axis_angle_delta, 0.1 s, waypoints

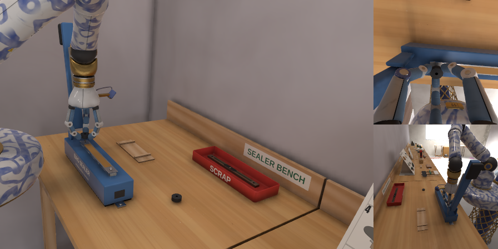R 373 115 100, 0 0 -100, -43 -91 0, 22, tips 0 -17 146, 17 10 146, -17 9 146. Base. Camera 57 -813 490, 57 75 -33, 81 -57 9

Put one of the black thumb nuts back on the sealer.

position: -0.1 0.1 -0.5; rotation: 0.27 -0.78 -0.56 0.3; gripper: 0.7; thumb: 0.0 0.7 -0.3; index: -0.9 -0.5 -0.4; middle: 1.0 -0.6 -0.5
base: 0.0 0.0 0.0
